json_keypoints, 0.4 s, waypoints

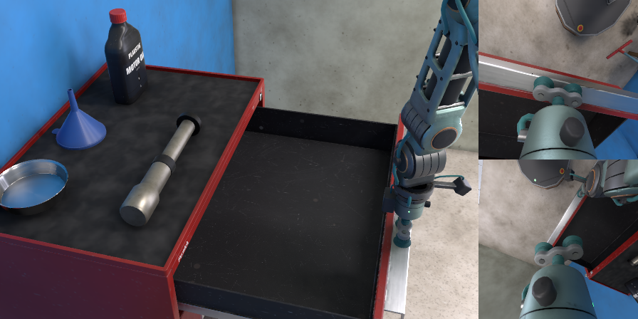R 457 39 1239, 0 0 -100, 0 100 0, 40. L 385 176 926, 2 0 -100, -71 71 -1, 0. Camera -143 787 1712, 70 -35 -62, -48 -88 -4
{"right": {"points": [457.2, 39.0, 1359.4, 457.0, 8.8, 1239.4, 457.0, 68.8, 1239.3]}, "left": {"points": [383.5, 175.9, 1046.0, 378.3, 182.9, 925.9, 392.5, 168.8, 926.1]}}

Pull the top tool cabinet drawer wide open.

{"right": {"points": [456.8, 36.6, 1359.6, 456.7, 6.6, 1239.6, 456.7, 66.6, 1239.6]}, "left": {"points": [381.4, 170.2, 1051.8, 361.4, 192.6, 931.8, 404.2, 150.5, 931.8]}}
